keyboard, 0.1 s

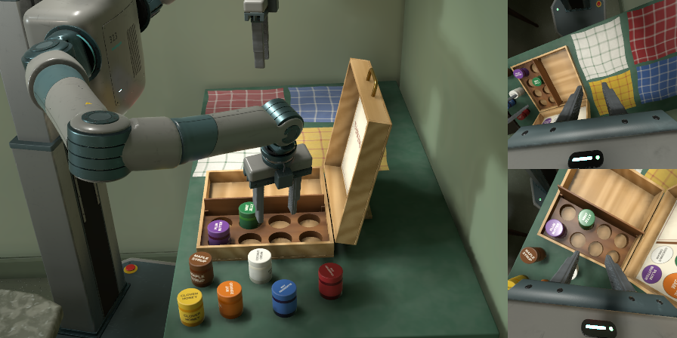R 2 831 1171, -5 96 27, 95 -3 31, 63. L -15 643 1560, 0 100 0, 19 0 98, 47. Base. Camera 1751, -3 52 85, 100 5 0

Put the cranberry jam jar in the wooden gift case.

R> d14 s17 k3 q3 l1
